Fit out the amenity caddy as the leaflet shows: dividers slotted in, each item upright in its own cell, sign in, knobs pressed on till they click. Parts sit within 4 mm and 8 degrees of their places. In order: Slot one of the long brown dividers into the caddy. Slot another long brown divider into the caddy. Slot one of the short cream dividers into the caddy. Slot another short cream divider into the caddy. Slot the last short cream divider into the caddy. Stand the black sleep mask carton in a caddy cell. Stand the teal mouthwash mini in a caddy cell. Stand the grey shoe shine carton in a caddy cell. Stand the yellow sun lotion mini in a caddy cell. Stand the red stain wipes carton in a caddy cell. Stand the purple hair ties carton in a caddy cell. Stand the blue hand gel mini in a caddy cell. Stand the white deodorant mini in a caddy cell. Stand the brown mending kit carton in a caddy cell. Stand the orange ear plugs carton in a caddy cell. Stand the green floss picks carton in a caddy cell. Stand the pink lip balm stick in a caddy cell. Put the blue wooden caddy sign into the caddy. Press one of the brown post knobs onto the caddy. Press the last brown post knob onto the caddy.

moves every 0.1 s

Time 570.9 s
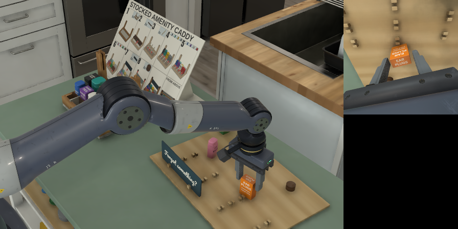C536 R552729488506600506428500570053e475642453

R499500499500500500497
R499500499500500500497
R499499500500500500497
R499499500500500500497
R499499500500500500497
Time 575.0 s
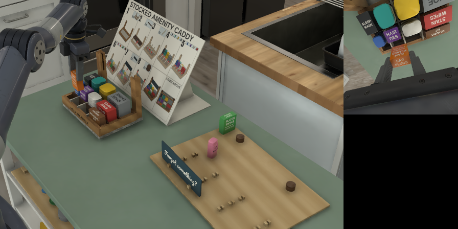C536 R423706585493600495560500420039e411638504

R492504505500494500500
hold
hold
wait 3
R501499498
hold
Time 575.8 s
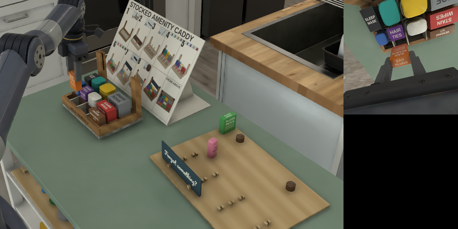C536 R422707586494600495562500422039e410641506

hold
R500499498
hold
hold
R500508498
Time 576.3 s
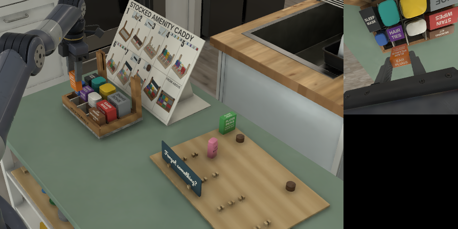C536 R422707586494600495562500422039e410641505

R500519498
R499529498500500501500
R499531498
R500530498
R500526499
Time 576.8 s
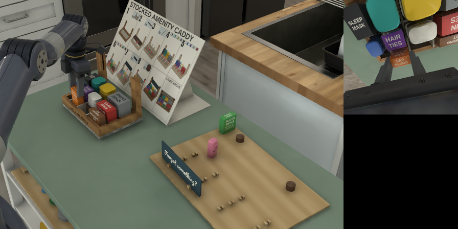C536 R422723585493600495562500422039e411645507

R500519499
R500513499
hold
R500501498
hold
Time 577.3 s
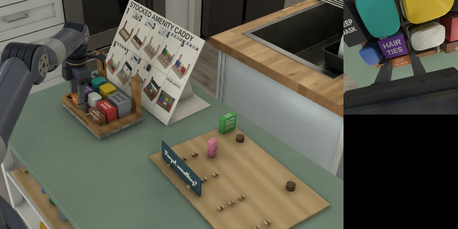C536 R422728585493600495562500422039e411648507

hold
R499498499500500500507
hold
R500499499
hold
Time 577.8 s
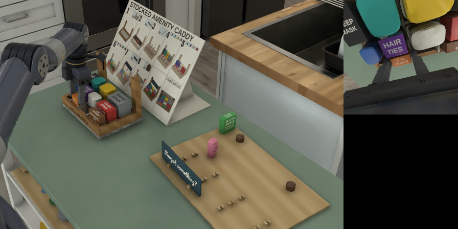C536 R422728585493600494562500422046e411649507

hold
hold
R500497498
R500488498
R500476498
R502465498
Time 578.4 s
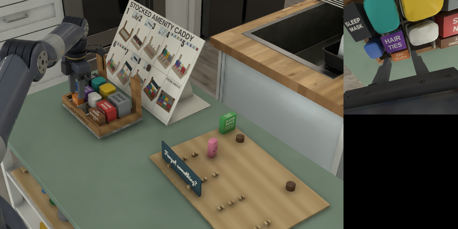C536 R422721585493600495562500422046e411646507

R506459497501500499500
R515458496502500497500
R524461494503500496500
R536465493505500494500
R545471492506501492500
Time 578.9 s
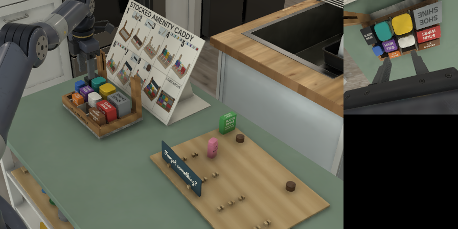C536 R435701583500600501562500421046e414633502

R554479490507501491500
R559487489508500490500
R561493489508500489500
R564496489509501488500
R563498488509501489500
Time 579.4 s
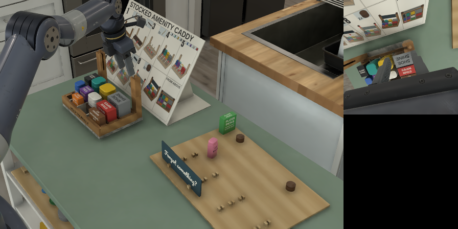C536 R465696579518597514561500421046e424622493

R562498488508500489500
R563498487508500488500
R563497487509501488500
R563497486509501489500
R562498486509500489500
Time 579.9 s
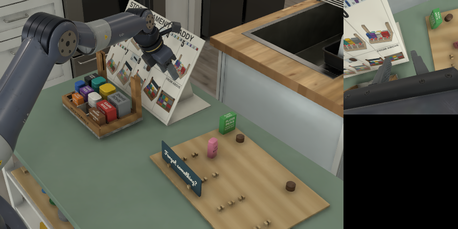C536 R503695572539587530560501420046e435620486

R562499486509501488500
R560499485509501488500
R559506485508500489500
R556515485508500489500
R548523487507501490500
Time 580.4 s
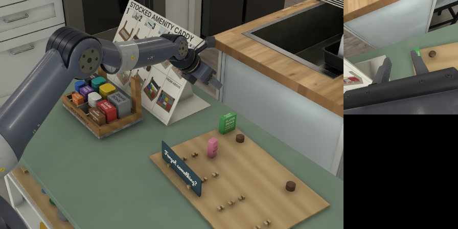C536 R535700564556572542560500420046e448626481

R539529488506501492500
R527532492504500494500
R518532494503500496500
R510527497
R505520498501500499500
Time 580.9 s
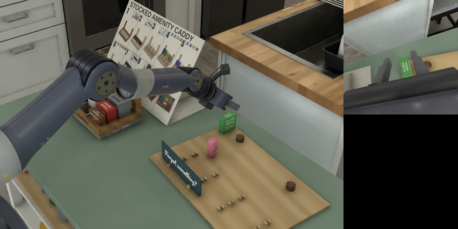C536 R546715561561565545559500420046e456640481

R501511499
hold
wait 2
R499499499
R499503498500500500489
R498509498
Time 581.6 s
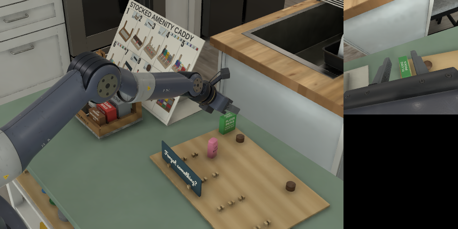C536 R547719561561565546560500420042e457642481

R498515498
R499517499
R500517499
R500512499
R499508498
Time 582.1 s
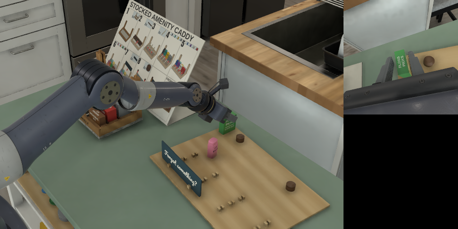C536 R546727561561565545560500420035e458647482

hold
R499500499
hold
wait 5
R499499499501500500497
hold
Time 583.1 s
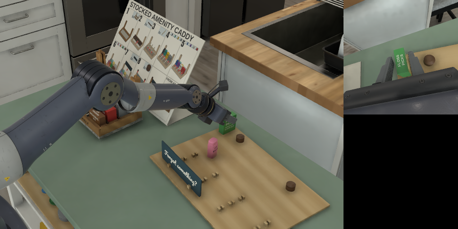C536 R546728561561564546560500420034e458648482

hold
R500499499500500499497
hold
R499499499500500500497
hold
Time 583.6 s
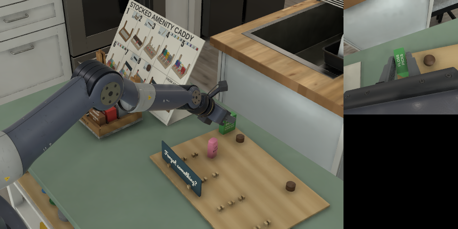C536 R546728561562564546560500420026e458648482

R500499499500500500497
hold
R500499499500500500497
hold
hold
R498496498501502502500
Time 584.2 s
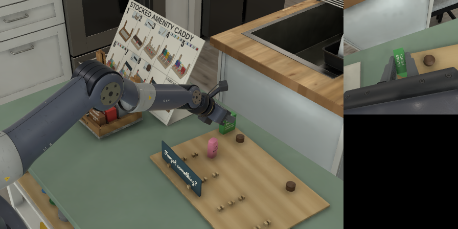C536 R546728561562564546560500420021e458648482

R496492497503504504500
R493490496505507508500
R490493493508512513500
R486496491512517517500
R482497489514522521500
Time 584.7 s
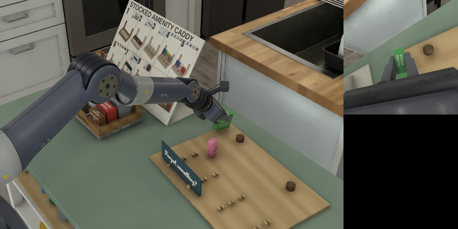C536 R542725558557570543542520412021e456641481

R479498488515525524500
R478499488514526524500
R477499488514527524500
R475498489514529525500
R474499489512529525500
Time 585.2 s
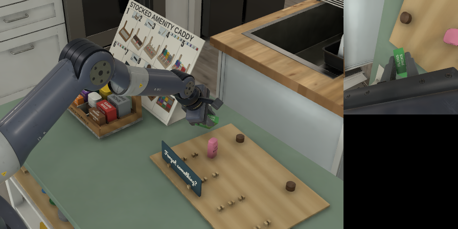C536 R531725553544581539486549414021e454632479

R473500489511529525500
R472499489511530524500
R472499490510530524500
R472499491508530524500
R471500491507530524500
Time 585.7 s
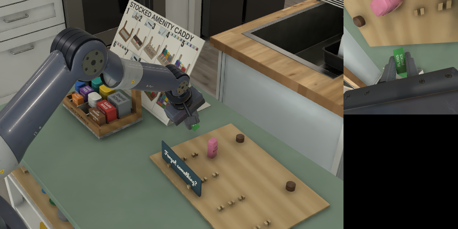C536 R516725548526589536424542451021e451624476

R469500491506531524500
R470499491505531523500
R469499492505532524500
R469499493504531524500
R469499493502531524500
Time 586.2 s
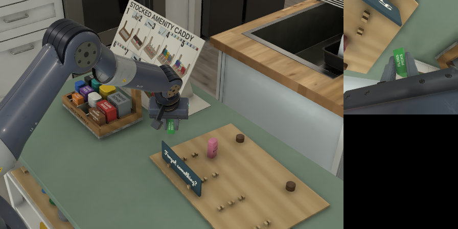C536 R498725543504593537401498515021e448619474

R470499494501531524500
R470499495501531525500
R470500495500531525500
R470499495499531524500
R470498495498530524500
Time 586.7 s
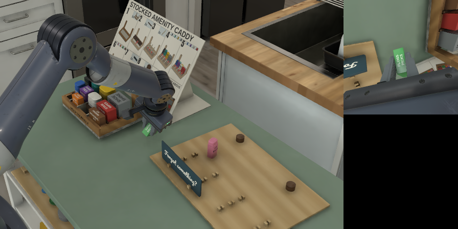C536 R483725541486591540431462562021e446615472

R471499496497530525500
R472500497496530526500
R472499497495529526500
R472499497494529526500
R473499498494529527500
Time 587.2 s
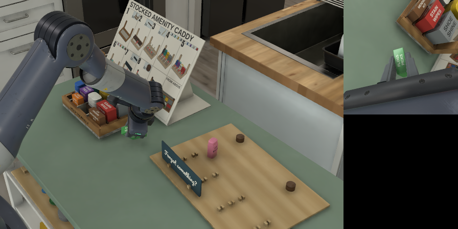C536 R468725540469583546498451587021e446614471

R475499498493528527500
R476500498492527526500
R478500499493524525500
R481500499494522523500
R486501499494518519500
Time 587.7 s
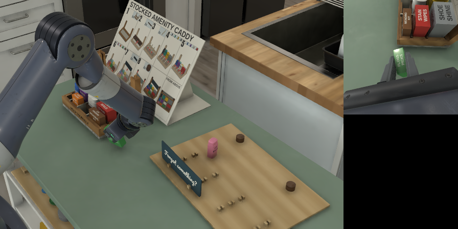C536 R454725539456570556564480575021e446614472

R488502499495515516500
R490502499496511513500
R494502499498507508500
R497501499499503504500
hold
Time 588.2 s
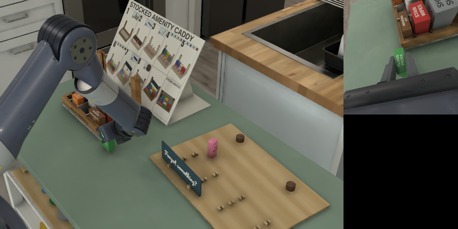C536 R450727539452564560578500562021e447616473

hold
R502502499
R504506499
R503507499
R500506499
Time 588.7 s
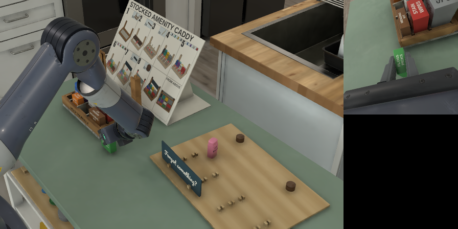C536 R451729539452564560578500562021e448618473

R499504499
R500501499500501500500
R500499499
hold
R500499499500500500540
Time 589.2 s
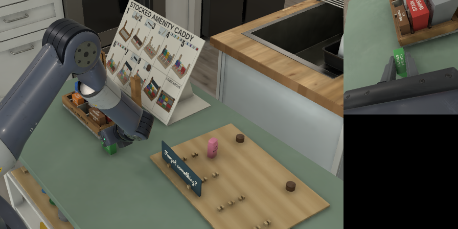C536 R451730539453564560579500562021e448619474

R500499499500500500540
R499499499500500500539
R499499499
hold
hold
